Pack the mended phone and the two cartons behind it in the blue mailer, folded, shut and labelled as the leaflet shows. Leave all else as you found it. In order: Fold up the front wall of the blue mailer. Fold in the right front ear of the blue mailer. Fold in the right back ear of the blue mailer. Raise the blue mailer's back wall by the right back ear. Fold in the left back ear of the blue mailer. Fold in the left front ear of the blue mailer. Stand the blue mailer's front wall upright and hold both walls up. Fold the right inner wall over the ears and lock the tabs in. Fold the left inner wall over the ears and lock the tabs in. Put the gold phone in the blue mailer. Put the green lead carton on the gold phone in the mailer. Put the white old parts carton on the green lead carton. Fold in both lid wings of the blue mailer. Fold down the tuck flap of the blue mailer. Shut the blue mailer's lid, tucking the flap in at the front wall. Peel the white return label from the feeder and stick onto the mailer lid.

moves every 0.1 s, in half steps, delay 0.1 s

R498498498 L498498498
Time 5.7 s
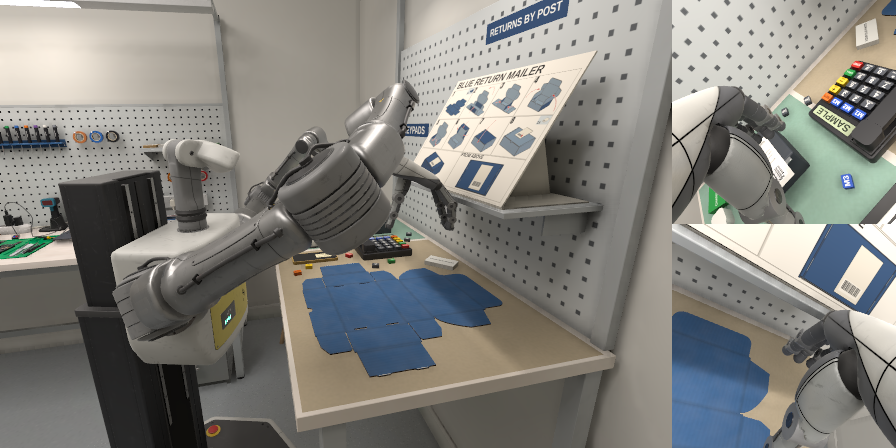C516 R544550430500600500600500492104t509490633i525612635m507613635r489613631e499519349 L509561574500600500400500509104t509510633i525388635m507387635r489387631e424571595

B497498502
B489494508
B477487517
B465480526
B456474532
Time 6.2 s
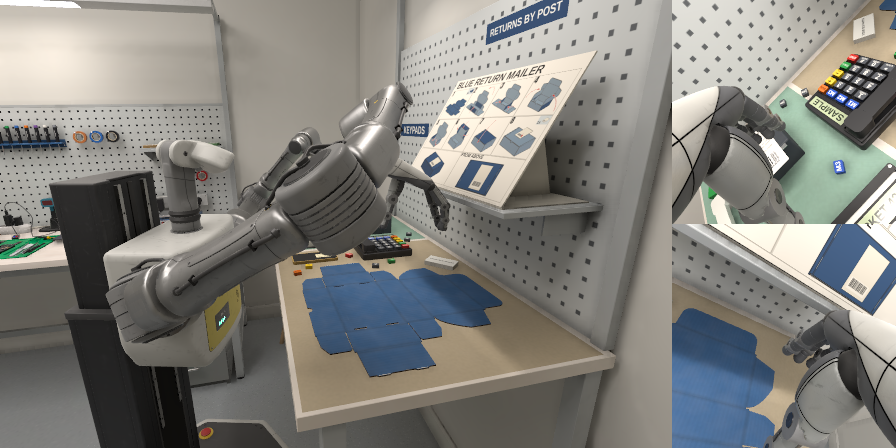C516 R534550433500600500600500497104t509490633i525612635m507613635r489613631e494519349 L491561574500600500400500503104t509510633i525388635m507387635r489387631e408571592

B450470537
B445467541
B443466543
B444466542
B447468540
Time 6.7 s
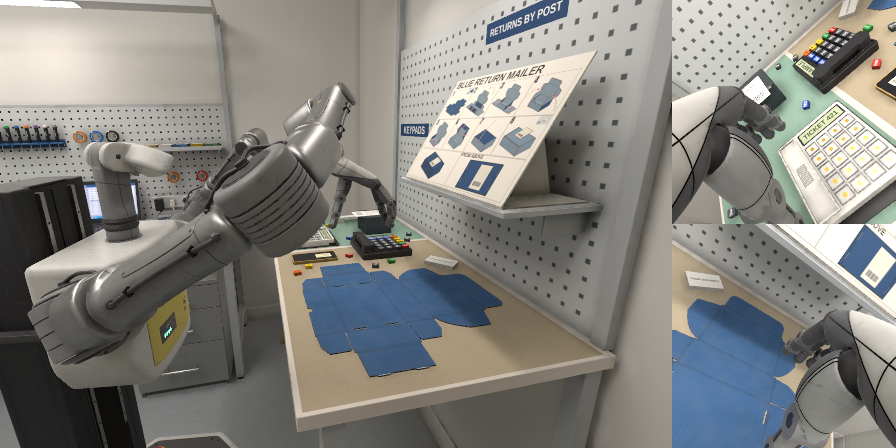C516 R507550436500600500599500511104t509490633i525612635m507613635r489613631e477519348 L445561570500600500401500490104t509510633i525388635m507387635r489387631e358571575

B452472536
B460477530
B470483522
B481489514
hold
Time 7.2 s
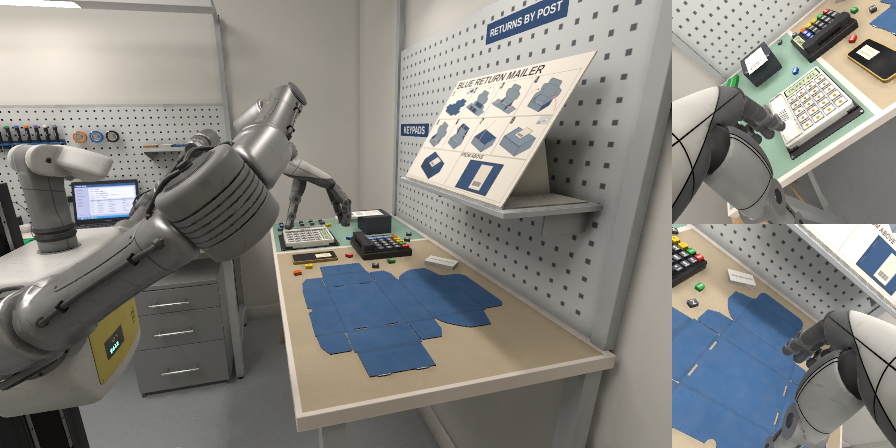C516 R488550435500600500598500520104t509490633i525612635m507613635r489613631e467519346 L413561564500600500402500480104t509510633i525388635m507387635r489387631e326571560

hold
hold
hold
hold
hold
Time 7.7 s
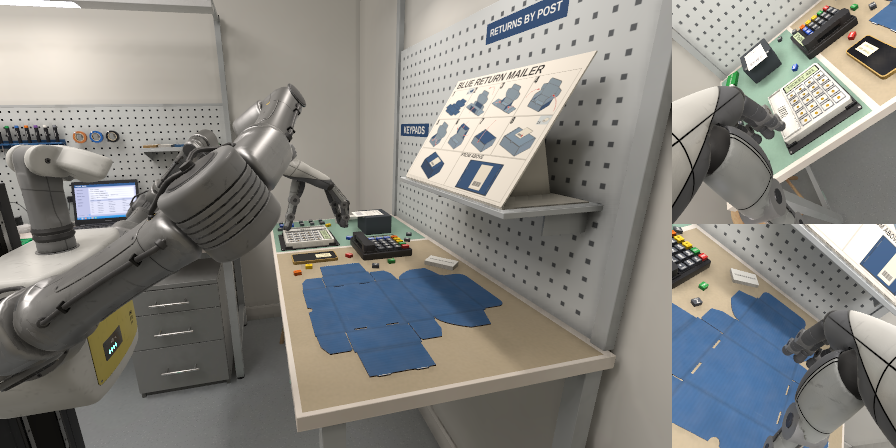C516 R488550436500600500598500520104t509490633i525612635m507613635r489613631e467519345 L413561564500600500402500480104t509510633i525388635m507387635r489387631e325571560

hold
hold
R498498498
R497492496 L497492496
R497484496e500486502 L497482496e500484500
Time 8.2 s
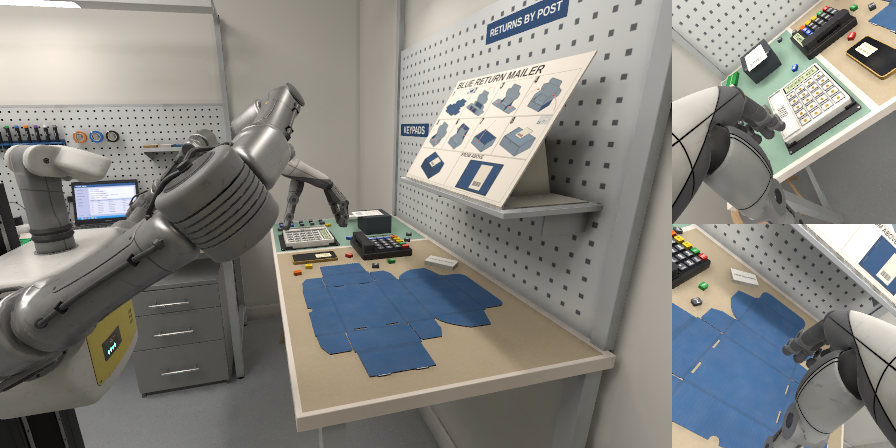C516 R488550436500600500598500520104t509490633i525612635m507613635r489613631e466519345 L413561564500600500402500480104t509510633i525388635m507387635r489387631e325571560

R499474496e502474502 L497472496e500474500
R498464498e503464504 L499464496e500464500
R498458498e501460504 L498456498e500458500
R498448498e499456504 L498448498e502450500
R499442496e499454504 L498442498e504448501
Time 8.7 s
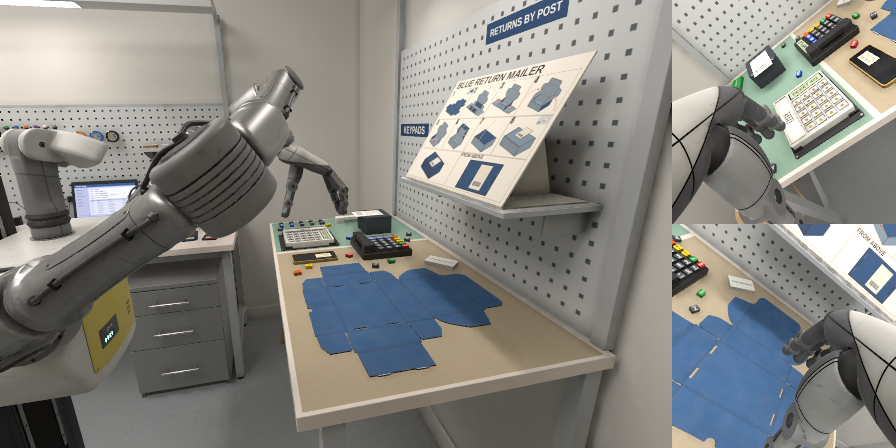C516 R488540436500600500598500520104t509490633i525612635m507613635r489613631e466510345 L413551564500600500402500480104t509510633i525388635m507387635r489387631e325562560

R499448496e501456504 L499448496e504452501
R499452496e501456504 L499452496e502454500
R498456498e501458504 L499454496e500454500
R498458498e500458502 L498456498e500456500
R497456496e500458502 L498456498e500456500
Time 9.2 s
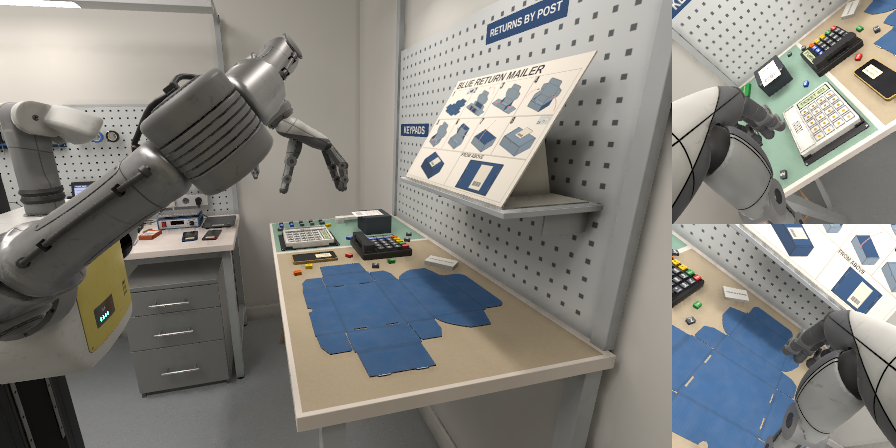C516 R488527436500600500598500520104t509490633i525612635m507613635r489613631e466498346 L413538564500600500402500480104t509510633i525388635m507387635r489387631e326550560

R499458496e502460502 L497458496e500458500
R499454496e503458504 L499454496e502456500
R500454498e501456504 L499452496e502454500
R498454498e501458504 L498454498e500454500
R497458496e503460504 L497458496e500458500
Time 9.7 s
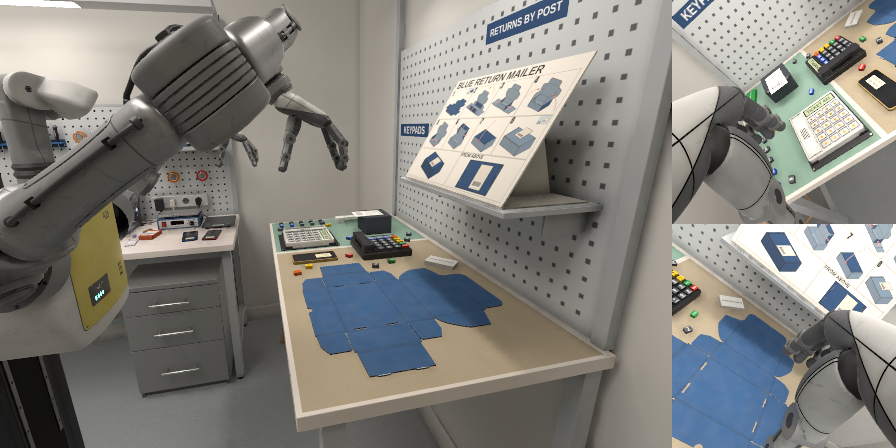C516 R488516436500600500598500520104t509490633i525612635m507613635r489613631e466487346 L413528564500600500402500480104t509510633i525388635m507387635r489387631e326538560

R497454496e500456502 L497452496e502454500
R497454496e500456502 L499452496e502454500
R497456496e501458504 L498454498e500454500
R497456496e503460504 L498456498e500456500
R500456498e503458504 L497456496e500456500
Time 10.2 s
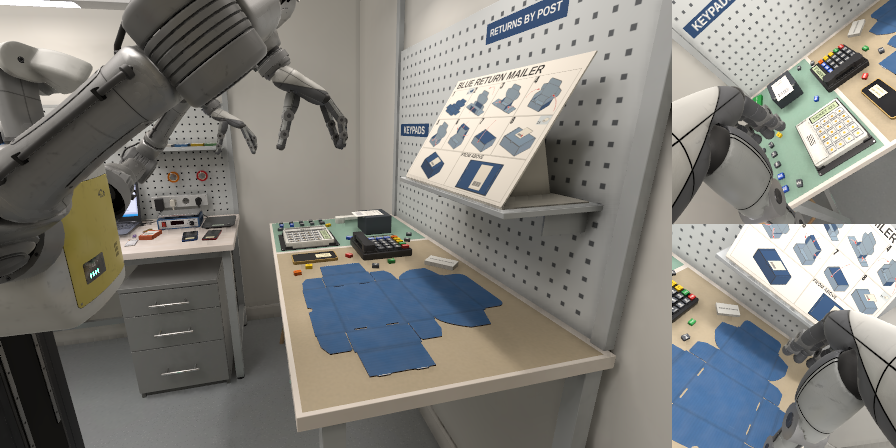C516 R488505436500600500598500520104t509490633i525612635m507613635r489613631e466475345 L413516564500600500402500480104t509510633i525388635m507387635r489387631e326527560

R500452498e501456504 L499452496e502454500
R497456496e501458504 L499454496e500454500
R497456496e501460504 L497454496e500456500
R497458496e501460504 L497458496e500458500
R497456496e501460504 L498456498e502458500
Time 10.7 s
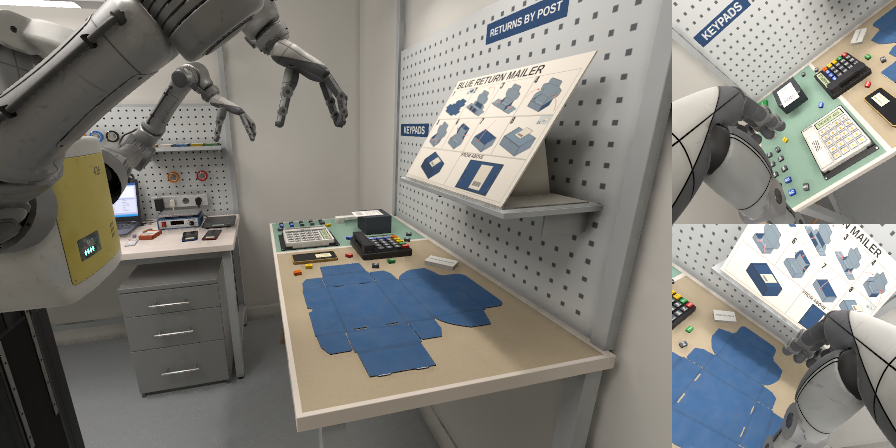C516 R488494436500600500598500520104t509490633i525612635m507613635r489613631e466464345 L413505564500600500402500480104t509510633i525388635m507387635r489387631e326516560

R497462496e503462504 L498462498e500462500
R500470498e504464501 L497468496e496464499
R500480498e504474501 L499478496e496474499
R497488496
hold
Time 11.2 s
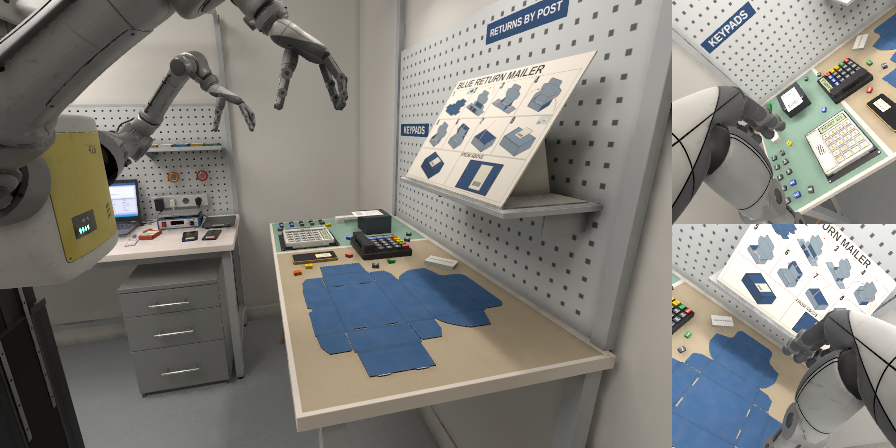C516 R488488436500600500598500520104t509490633i525612635m507613635r489613631e467456345 L413499564500600500402500480104t509510633i525388635m507387635r489387631e325509560

hold
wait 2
R497498496
R494502501502500502500 L497496496
R489510508509500506500
R480520520517500513500e508514498
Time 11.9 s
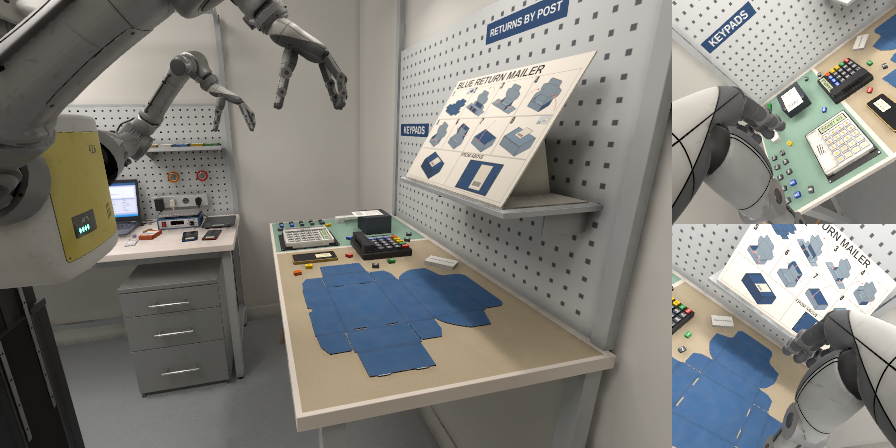C516 R487488436499600501598501520104t509490633i525612635m507613635r489613631e467458345 L413499564500600500402500480104t509510633i525388635m507387635r489387631e325509560

R471528530523500522500e509518496
R459534539530500529500e513524495
R446536545538502537500e517532493
R435534552542508549500e518538490
R425528556547512560500e520546488
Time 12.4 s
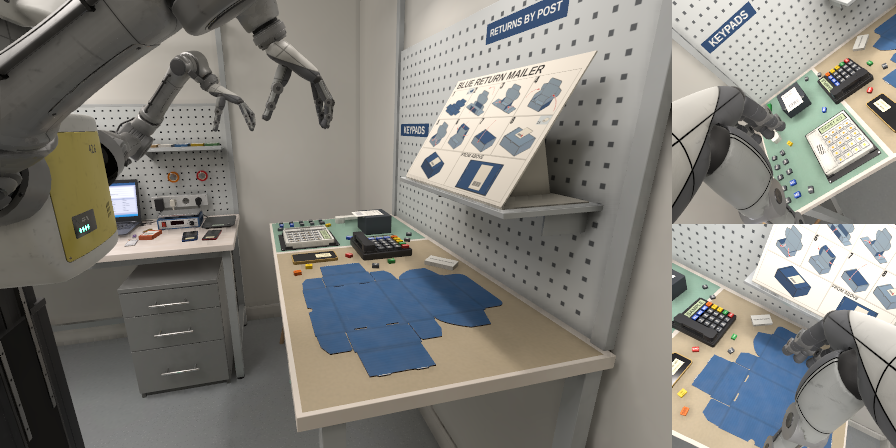C516 R476496448475593526596519522104t509490633i525612635m507613635r489613631e470464343 L413499564500600500402500480104t509510633i525388635m507387635r489387631e325509560

R418518557551518571500e522554486
R417500555554526585500e523560481
R422482550552534600500e522564479
R438468545548540611500e520568478
R461458538543546622500e518572478
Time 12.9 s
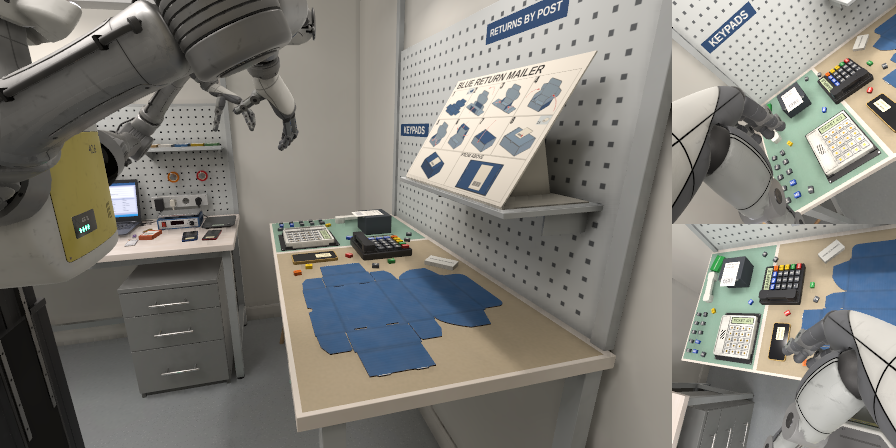C516 R455495464437538568567571523104t509490633i525612635m507613635r489613631e475477338 L413499564500600500402500480104t509510633i525388635m507387635r489387631e325509560

R490452531537552635500e517580474
R523458522529558645500e515582475
R554480514520560653500e512580477
R577510507515562660500
R589548499510562663500
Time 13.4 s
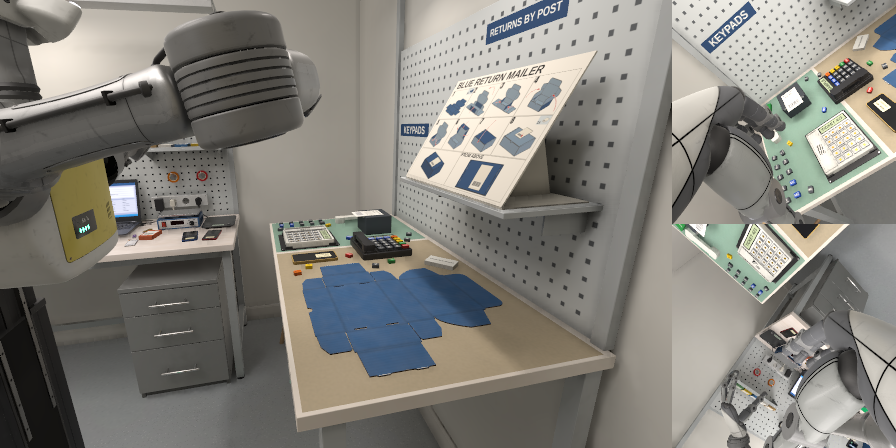C516 R461483473489459591468588536104t509490633i525612635m507613635r489613631e478495333 L413499564500600500402500480104t509510633i525388635m507387635r489387631e325509560

R588584491504560662500
R580616482501560659500
R564638473500560653500e499572494
R544656463500562645500e497566496
R524662455501564636500e496558493
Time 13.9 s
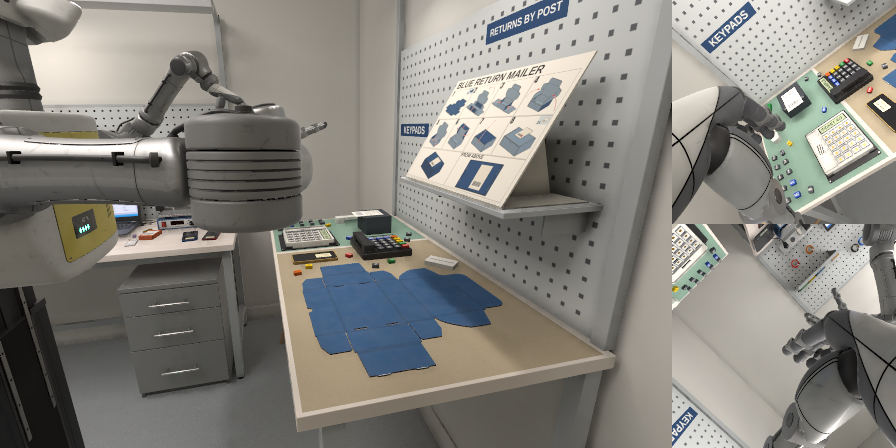C516 R486516467573517566435490575104t509490633i525612635m506613635r489613631e478513330 L413498564500600500402500480104t509510633i525388635m507387635r489387631e325508560

R508668445501566626500e495558495
R494660438499568616500e493550495
R478652431496568605500e491548496
R465642427495568591500e491546498
R457630427493566579500e492542500
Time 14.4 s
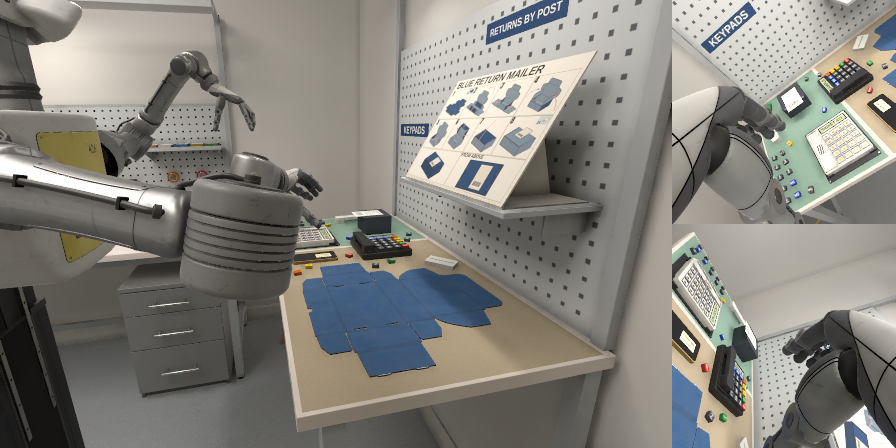C516 R484556452551580530509460591104t509490633i525612635m506613635r489613631e476527328 L413499564500600500402500480104t509510633i525388635m507387635r489387631e325509560

R455612429491562567500e492536500
R456596431489558555500e493532504
R457580435489552545500e494524501
R458566441489544535500e494522501
R464550450489536527500e495520503
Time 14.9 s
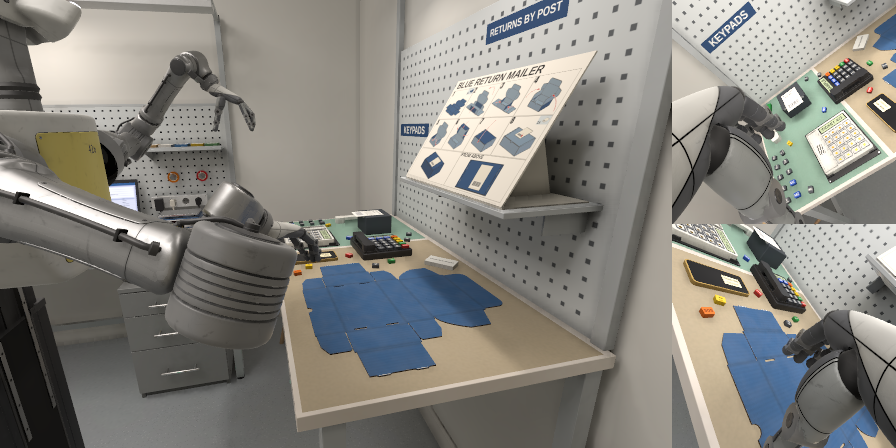C516 R471584433510599506571489570104t509490633i525612635m506613635r489613631e473536326 L413499564500600500402500480104t509510633i525388635m507387635r489387631e325509560

R470536461490528520500e497516505
R480524471493520514500e499508504
R489512484495510507500e500502502
R495504493498504502500e500500502
R497500496
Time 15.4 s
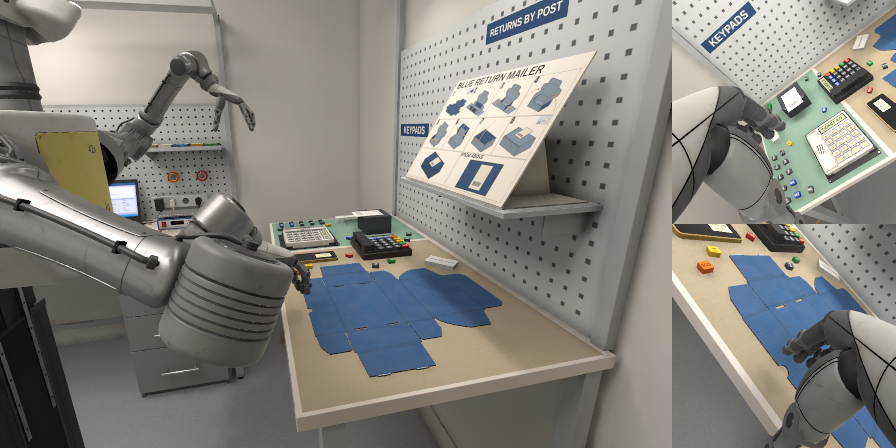C516 R466590427500600500581500559104t509490633i525612635m506613635r489613631e473538326 L413499564500600500402500480104t509510633i525388635m507387635r489387631e325509560

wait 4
R497498496
hold
R497498496
hold
hold
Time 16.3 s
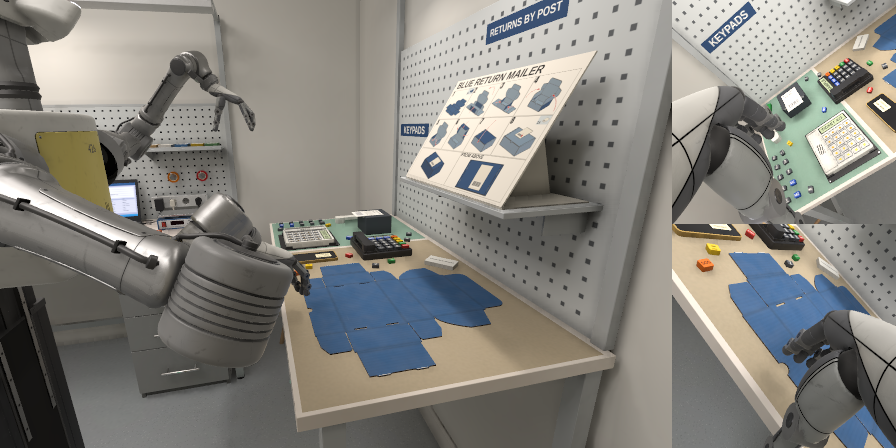C516 R466590426500600500581500558104t509490633i525612635m507613635r489613631e473538326 L413499564500600500402500480104t509510633i525388635m507387635r489387631e325509560

hold
Rt502511503i501508497m500503500r500501500
Rt507543505i502522489m500518497r499509498
Rt513578493i503534478m499533490r497524490
Rt517591472i503531476m498542480r495528485
Rt514568466i502519483m498528483r494529480
Rr496516488
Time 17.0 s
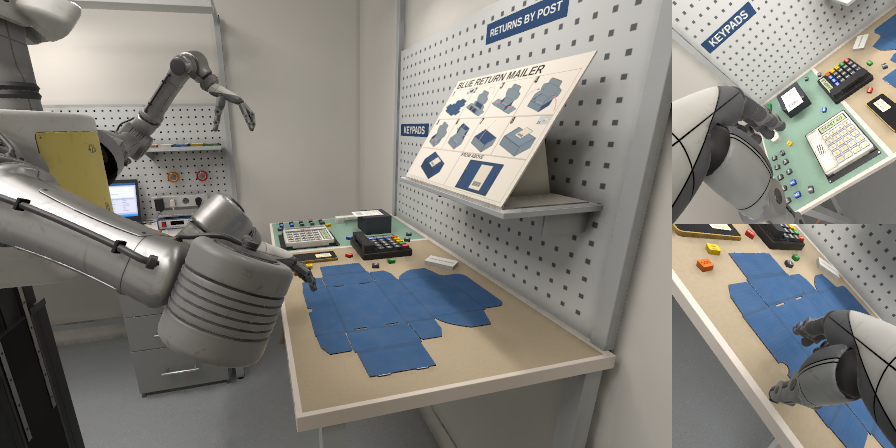C516 R466590426500600500581500558055t525580622i528647614m505655620r484641619e473538326 L413499564500600500402500480104t509510633i525388635m507387635r489387631e325509560

Ri500505495m500507493r498508492
Rt501505495i501502498m500496504r499501499
Rt500498500i502491508m500445524r501472518
Rt499491500i503478517m501393502r505414515
Rt498486500i502472518m501398453r508393471
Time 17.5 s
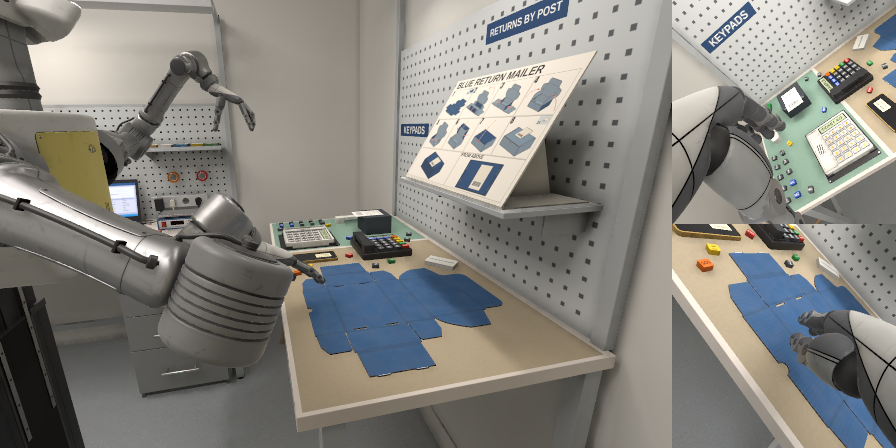C516 R466590426500600500581500558017t530601603i530645616m505624635r482633624e473538326 L413499564500600500402500480104t509510633i525388635m507387635r489387631e325509560

Rt498488499m501447436r506428434
Rt499492498i500489505m500489458
Rt500497497
Rt499497500r500501495
hold
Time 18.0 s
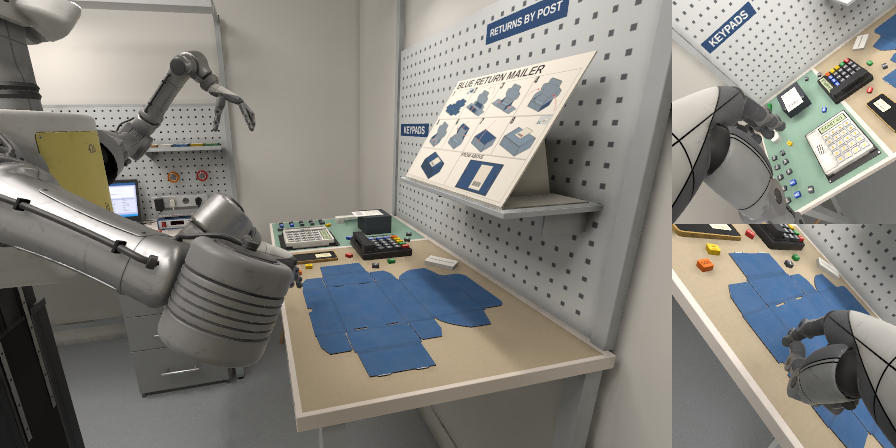C516 R466590426500600500581500558000t528588600i531619631m505544571r489540565e473538326 L413499564500600500402500480104t509510633i525388635m507387635r489387631e325509560

Rt500499501m500500498 Li499500500m500507500r500502500
Rt500499501 Li496500500m499528494r499521500
Li493500500m499553474r499555485
Li493500500m500553452r500561458
Lm501530459r501541445
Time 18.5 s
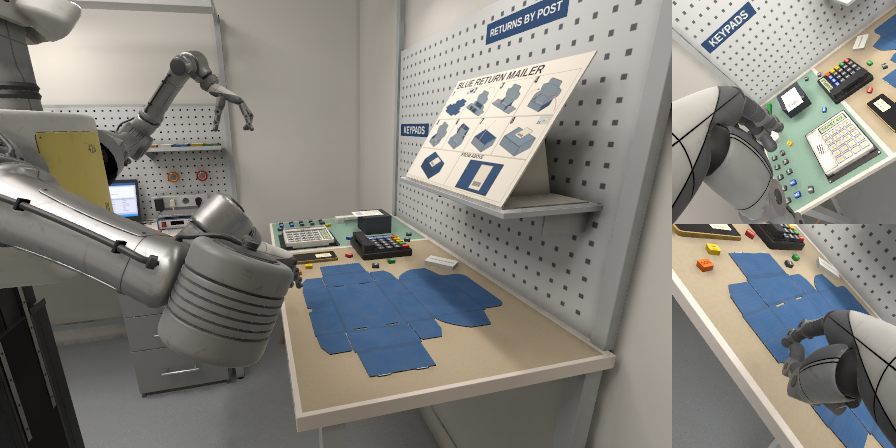C516 R466590426500600500581500558000t527586602i531619631m505544570r489540564e473538326 L413499564500600500402500480083t509510633i519388635m506434617r487432623e325509560

Lm501509479r502513460
Lm501502492
Lm500501494r500500495
Lr500500498
Lt499508497i509486495m499501492r500501493
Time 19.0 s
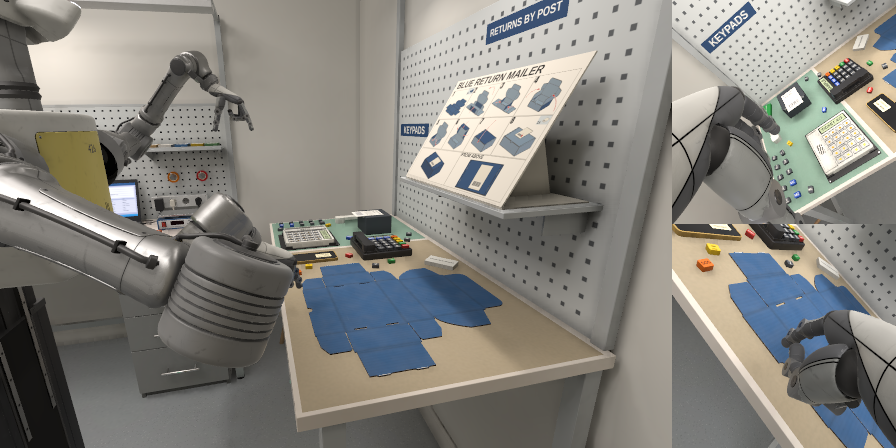C516 R466590426500600500581500558000t527586602i531619631m505544570r489540564e473538326 L413499564500600500402500480074t509510633i516388634m507453581r489457572e325509560

Lt498517493i509488496m499501492
Lt497520490i507490496m500502493r500502494
Li503494497m500503495
Li501494496m500502496r500501498
Li501494497
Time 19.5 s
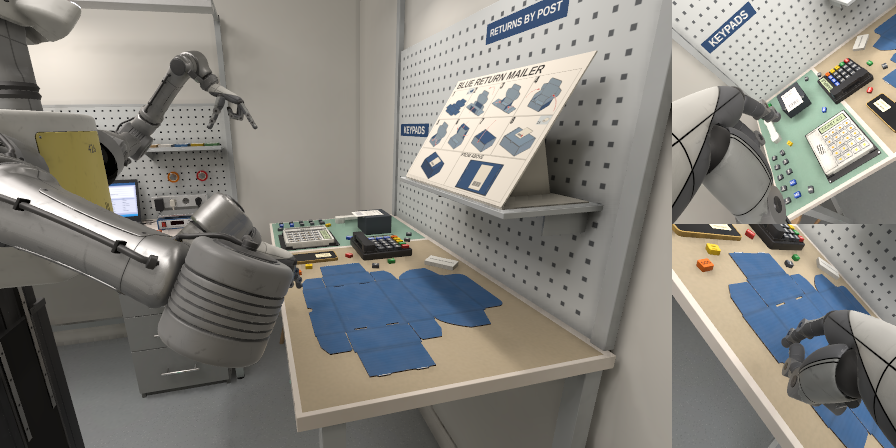C516 R466590426500600500581500558000t527586602i531619631m505544570r489540564e473538326 L413499564500600500402500480102t506532623i526372628m506456570r489459564e325509560

Li501494496
Li501494496
Li501492494
Li500493495
hold
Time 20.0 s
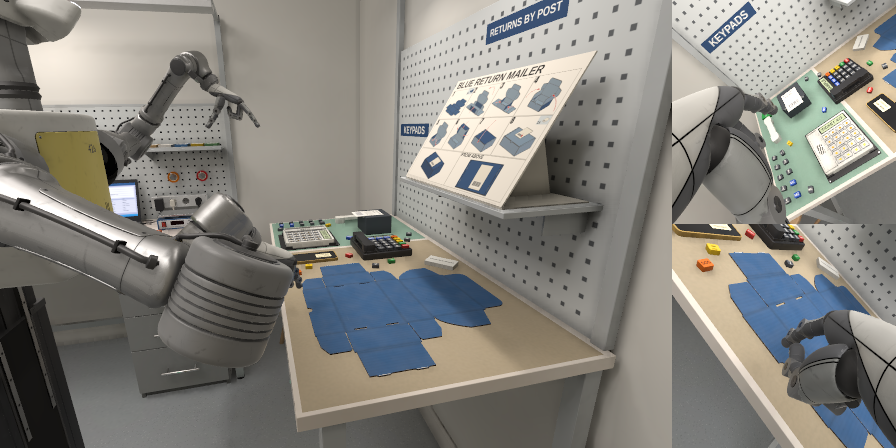C516 R466590426500600500581500558000t527586602i531619631m505544570r489540564e473538326 L413499564500600500402500480104t506532622i527363621m506456569r489459563e325509560

hold
hold
hold
L497496496
L495494495
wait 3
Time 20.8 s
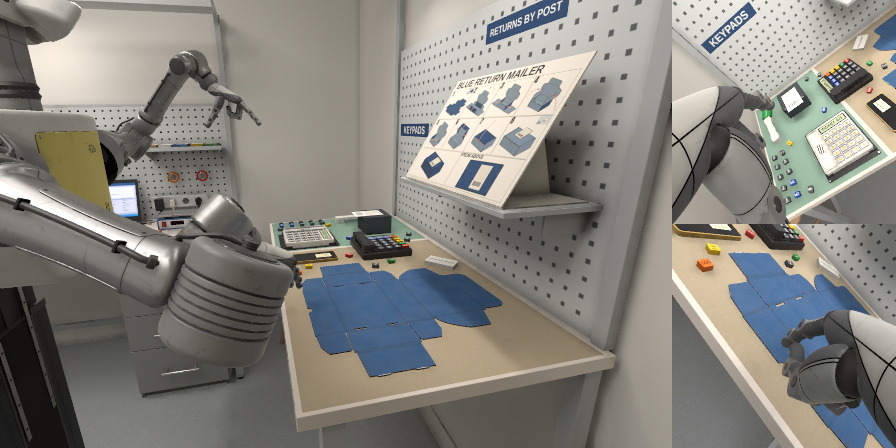C516 R466590426500600500581500558000t527586602i531619631m505544570r489540564e473538326 L413498564500600500402500480104t506532622i527360619m506456569r489459563e325509560

L508512529502510500500
R498498498 L518528562502520498500
L523540587504526497500
L526542599504530497500
L528542602505532497500
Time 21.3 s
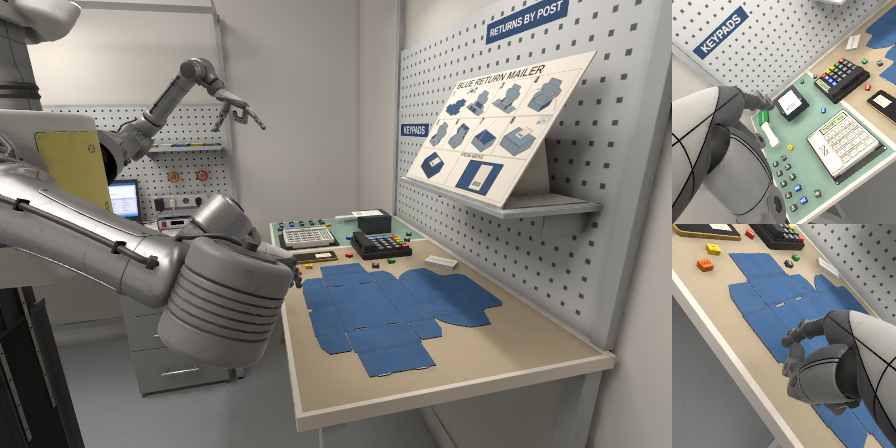C516 R466590427500600500581500558000t527586602i531619631m505544570r489540564e473538326 L417505577501600501400501494104t506532622i527360619m506456569r489459563e327509561

R499498496 L532544598505532495500
L539552584505534495500
L551560561505534497500e537452503
L562562512507530496500e529458500
L566562464507526495500
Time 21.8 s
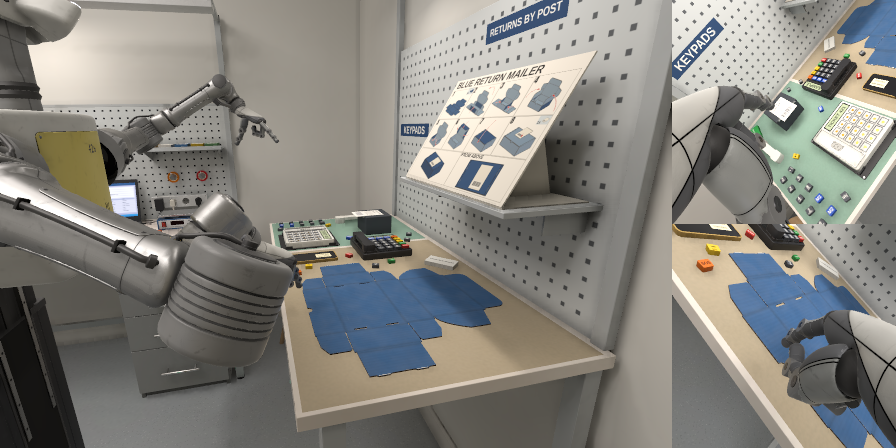C516 R466590427500600500581500558000t527586602i531619631m505544570r489540564e473538326 L428519599503600502403503524104t506532622i527360619m506456569r489459563e336500562

L568560433505524495500
L569558425503522495500
L570556421502520498500e530456496
L568556423502520498500
L555548436501516496500e536462497
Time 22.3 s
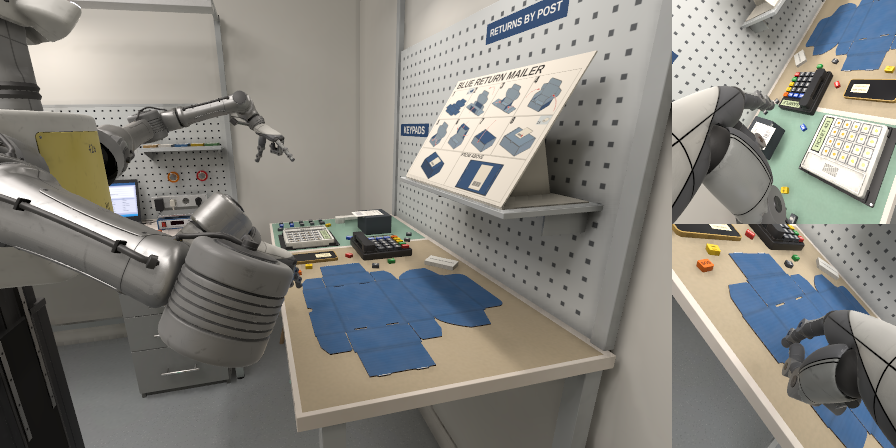C516 R466590426500600500581500558000t527586602i531619631m505544570r489540564e473538326 L446535583506600505410503543104t506532622i527360619m506456569r489459563e343490561

L541536449501512496500e526522509
L535534452501512496500e528564519
L543538449502514498500e538578519
L557548436502516498500
L567554426501520496500
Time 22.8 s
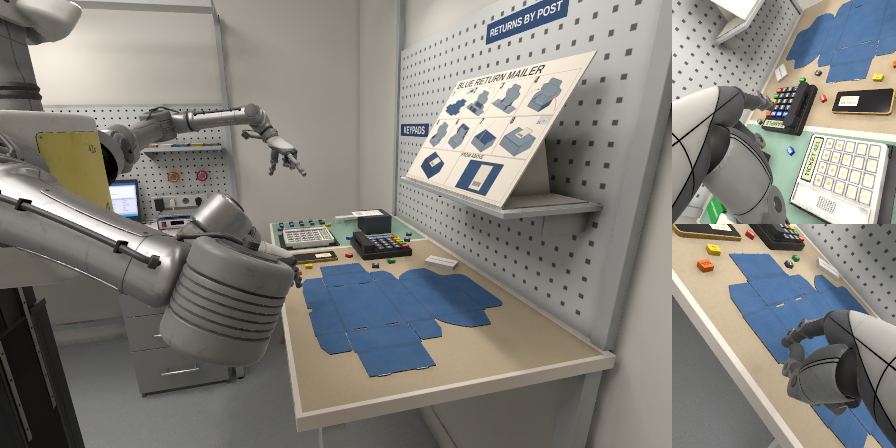C516 R465590427500600500581500558000t527586602i531619631m505544570r489540564e473538326 L459546570508600505416504554104t506532622i527360619m506456569r489459563e352503565

L570556421501520496500
L568556421502520498500
L566556422504520497500
L562554421504520497500
L558548413502518498500
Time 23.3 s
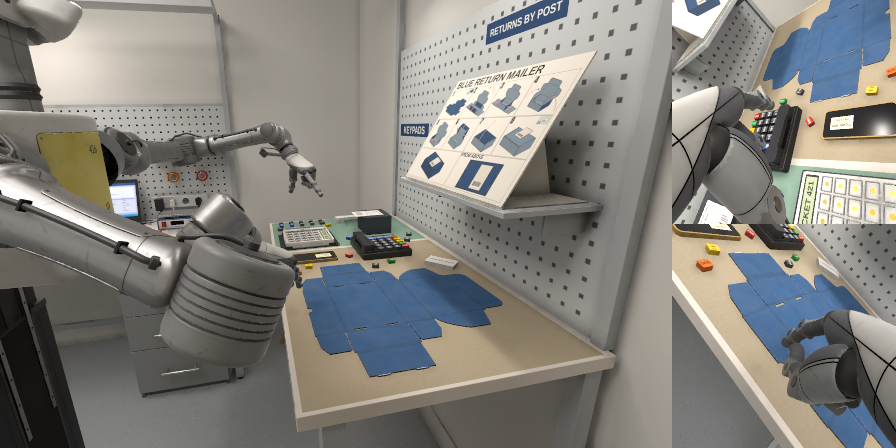C516 R466590426500600500581500558000t527586602i531619631m505544570r489540564e473538326 L479563548510599505428504570104t506532622i527360619m506456569r489459563e371523564

L553540406501516496500
L547532399501516496500
L541526396502516498500
L538524393502514498500
L540526392502514498500
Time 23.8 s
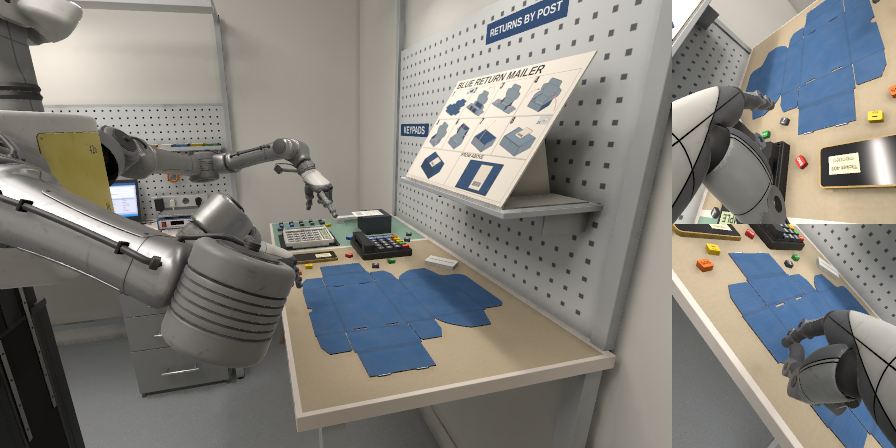C516 R466590426500600500581500558000t527586602i531619631m505544570r489540564e473538326 L490571525512599505438504579104t506532622i527360619m506456569r489459563e387535559

L540526392502514498500
L540524392502514498500
L537524391502514498500
L538524393502514498500
L538524393502516498500
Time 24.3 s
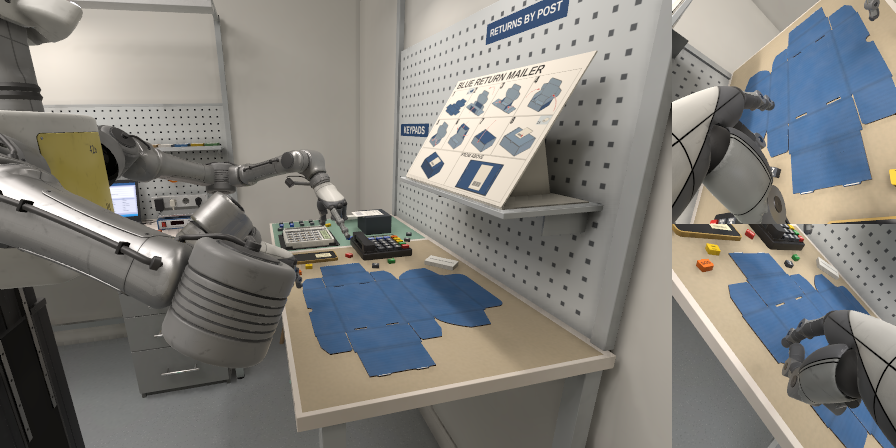C516 R466590426500600500581500558000t527586602i531619631m505544570r489540564e473538326 L501578497514599505449503586104t506532622i527360619m506456569r489459563e405544548

L539524390502516498500
L539526390500514498500
L540526392499514496500
L538524395501514496500
L535522399502514498500
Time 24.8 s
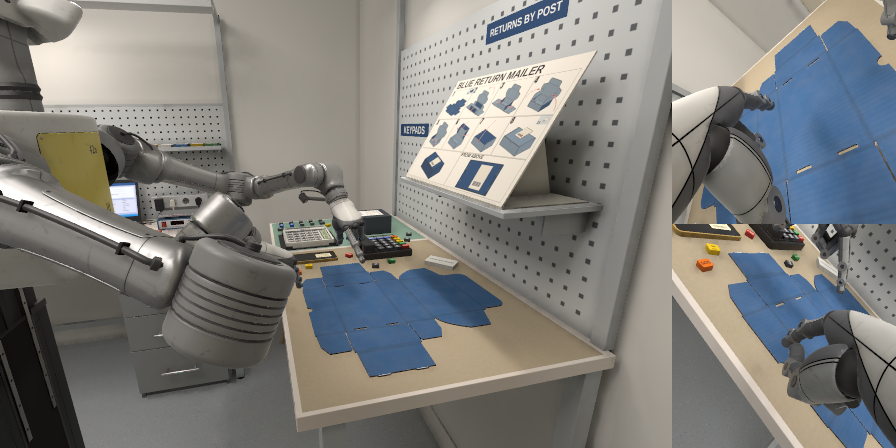C516 R466590426500600500581500558000t527586602i531619631m505544570r489540564e473538327 L512585470516599504461503592104t506532622i527360619m506456569r489459563e423550531

L531520410502512498500
L522514437502508498500
L510504469
hold
hold
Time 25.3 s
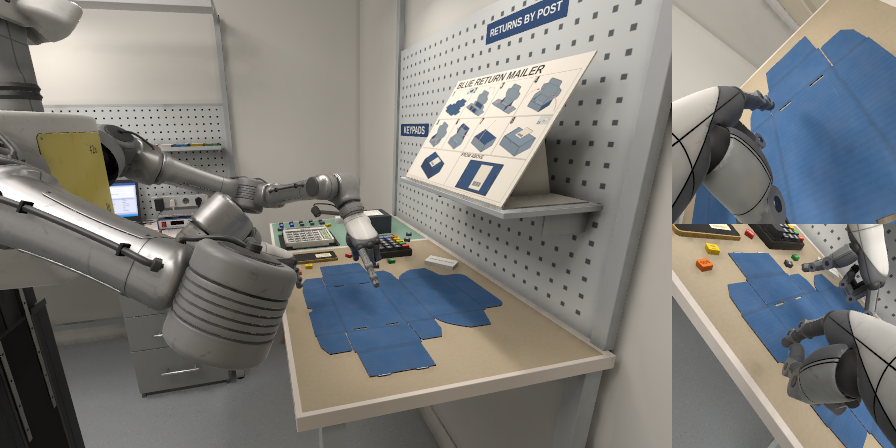C516 R466590426500600500581500558000t527586602i531619631m505544570r489540564e473538326 L518589453517599504468502595104t506532622i527360619m506456569r489459563e431551522

hold
hold
hold
L498500502
hold
hold
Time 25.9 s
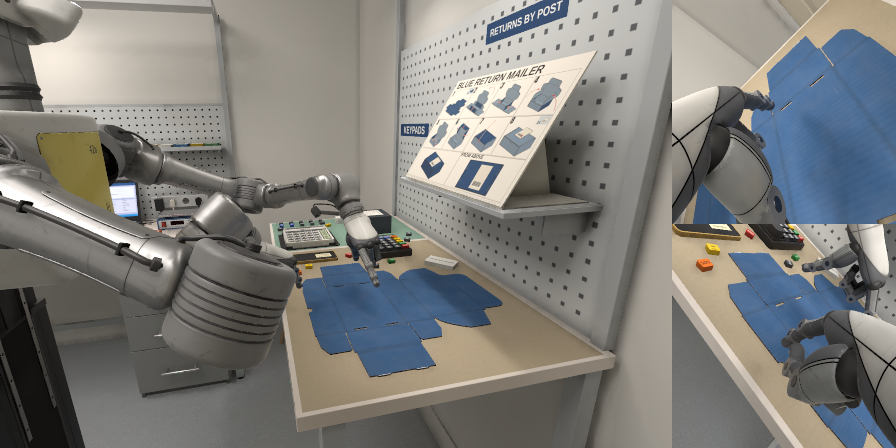C516 R466590426500600500581500558000t527586602i531619631m505544570r489540564e473538326 L518590454517598504468502595104t506532622i527360619m506456569r489459563e430551522

hold
R498518498 L500526498504500501500
R500540498 L502556500509500504500
R500550498 L502570498509498504500e506516478
R500544498 L502562498
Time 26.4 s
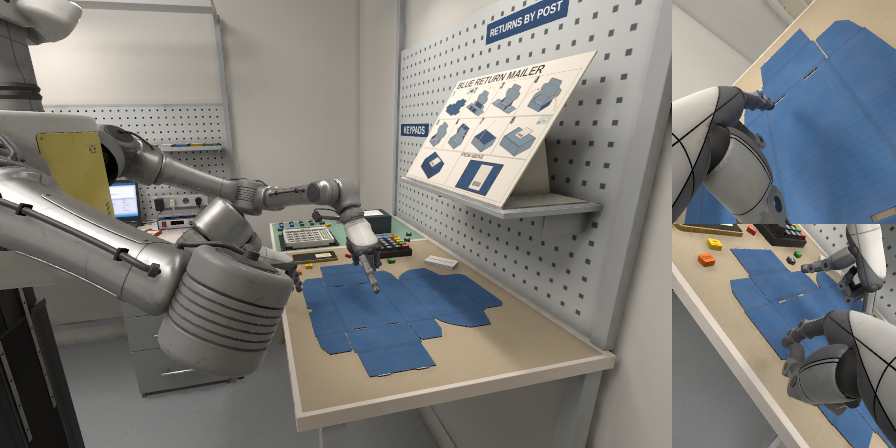C516 R466595426500600500581500558000t527586602i531619631m505544570r489540564e471543326 L519597454515599507468498595104t506532622i527360619m506456569r489459563e431554519

R498526500 L498546500
L496530501
L496524501i501502501
R498500498 L498528498i502505503
R500500498500498500500 L498528498t500498501i503508506
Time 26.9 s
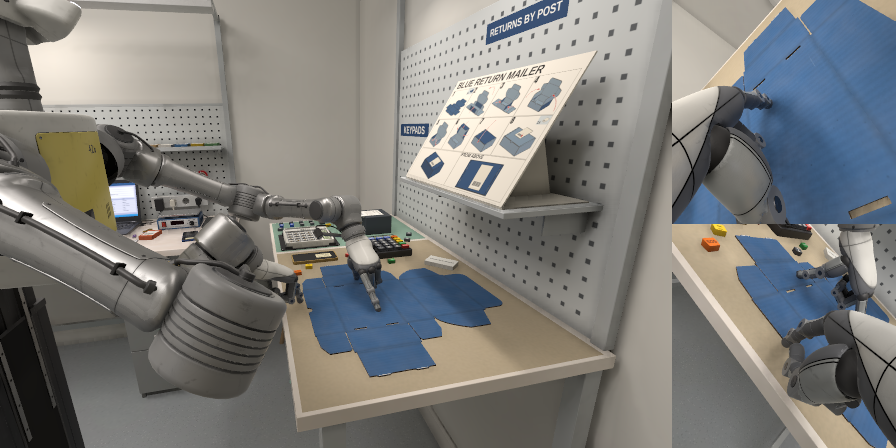C516 R466600426500600500581500558000t527586602i531619631m505544570r489540564e470545326 L519605454516598507467499594104t506533622i526357617m506456569r489459563e430557518

Lt501496503i505506505
Li506506505
L498526500505500503500t501494504i508506505
Lt501493505i508506505
Li508509506
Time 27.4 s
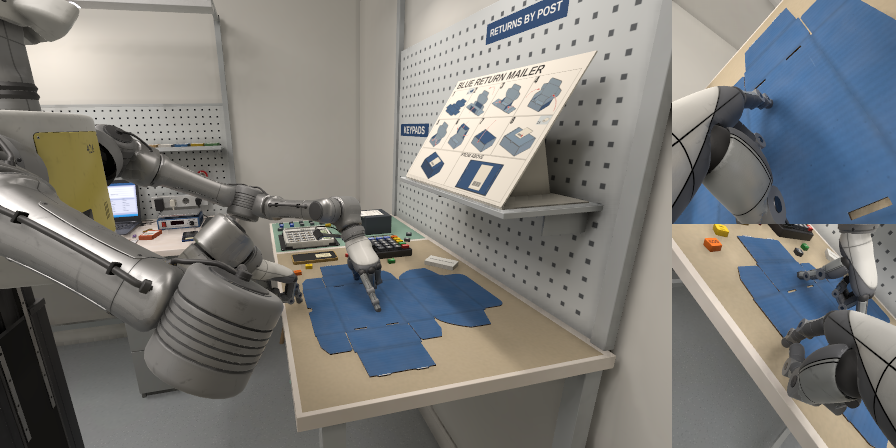C516 R466600426500600500581500559000t527586602i531619631m505544570r489540564e470545325 L519605454517598506467499594104t506534621i527357618m506456569r489459563e430557518

hold
hold
R504500499
hold
R504500499
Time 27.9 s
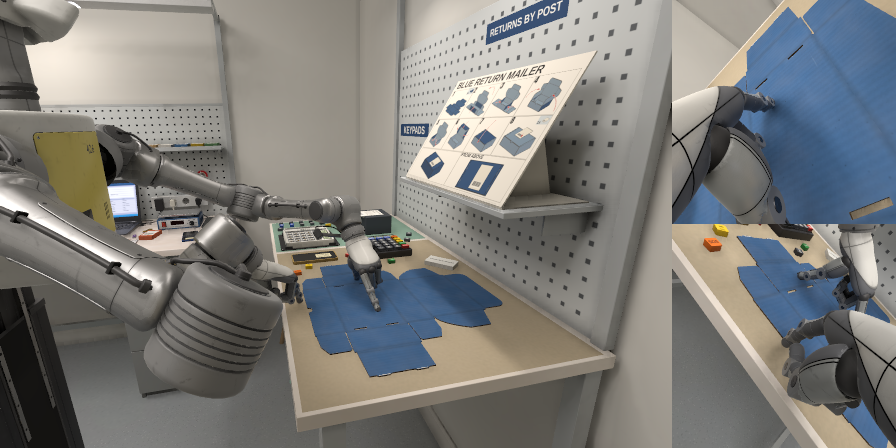C516 R466600426500600500581500559000t527586602i531619631m505544570r489540564e470545325 L519605454516598507466499594104t506532622i529358618m506456569r489459563e430557518

hold
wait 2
R504506499500502500500
R506512499 L496528499
R506518499e498504500
R508518498
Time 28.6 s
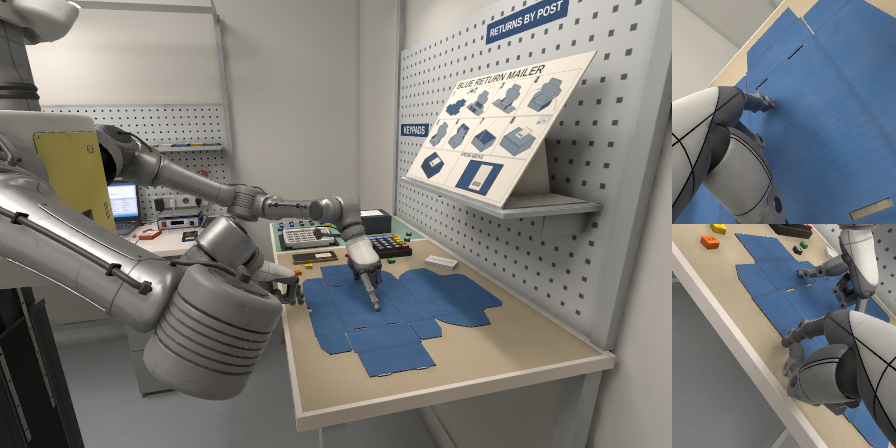C516 R467602426500600500581500558000t527586602i531619631m505544570r489540564e470546325 L519605454516598506466499594104t506532622i529359619m506456569r489459563e430557518

R517512503
R525506505
R523504504
R516508499498502500500
R510512498501502496500i498506498
